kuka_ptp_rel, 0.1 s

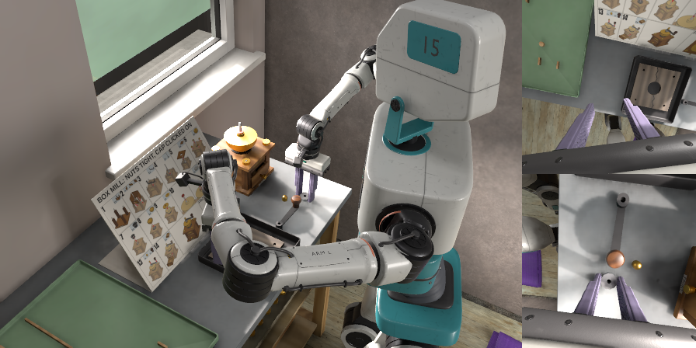R joints 80 72 -107 129 -110 72 -10, 318 -291 16, 0 0 -100, 94 -33 0, 33. L joints 104 35 -98 102 -79 88 68, 450 139 197, 0 0 -100, 5 -100 0, 61. Torso joints 377. Base. Camera 140 1009 1215, 18 -74 -65, -97 -24 0

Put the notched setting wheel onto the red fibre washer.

R: PTP_REL {A1 1.94, A2 0.74, A3 1.86, A4 0.87, A5 2.91, A6 2.49, A7 -0.70}
R: GRIP(22.8)
L: PTP_REL {A1 -0.03, A2 -0.07, A3 -0.02, A4 -0.13, A5 0.00, A6 0.00, A7 -0.06}
